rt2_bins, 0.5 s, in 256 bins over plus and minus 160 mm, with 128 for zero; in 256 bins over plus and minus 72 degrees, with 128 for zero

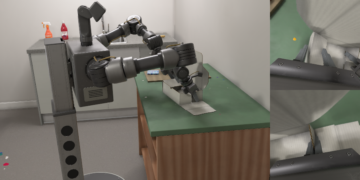R 623 -141 20, 49 0 -87, 1 -100 0, 3. L 599 73 72, 52 -16 -84, 2 -98 20, 49. Base. Camera -154 -1461 652, 28 89 -35, 95 -31 -4

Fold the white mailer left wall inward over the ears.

0 128 128 128 128 128 128 244 128 134 114 150 128 128 206 128 128 128
